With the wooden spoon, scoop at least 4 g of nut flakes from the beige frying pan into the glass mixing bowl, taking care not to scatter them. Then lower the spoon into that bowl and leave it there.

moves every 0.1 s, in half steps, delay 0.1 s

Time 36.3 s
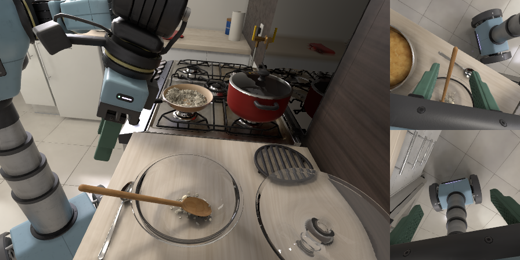C536 R398571310500600501426500432110e335527273 L468559313463593490474500596050e464523388

hold
hold
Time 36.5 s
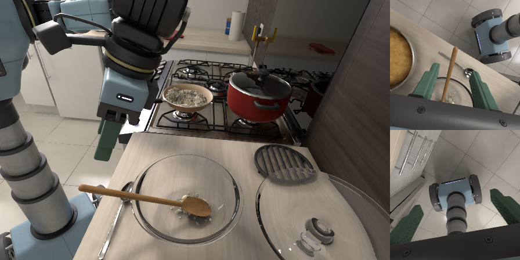C536 R398571310500600501426500432110e335527273 L468559313463593490474500596050e464523388

done
